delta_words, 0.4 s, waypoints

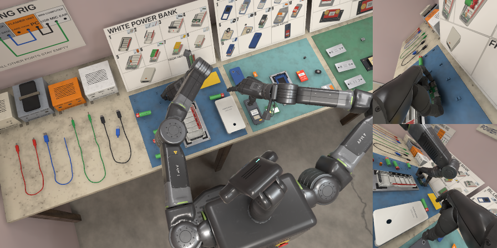R 201 1179 530, -22 97 13, -84 -26 48, 60, tips 15 -4 125, 15 98 126, 6 44 74, -10 40 66, -21 39 60. L -59 1274 576, -1 100 0, 93 1 37, 28, tips 16 -19 106, 15 -80 109, 6 -44 73, -10 -40 65, -21 -39 58. Base. Camera 1279, -1 94 33, 100 1 0

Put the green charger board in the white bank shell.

R right 0 tipaway 0 close 1t499499499i500500499m500500500r500500500l500500501 L right 1 up 24 near 1 cw 2 close 15t500496499i501506499m500500496r500500495l501499497 B500500500
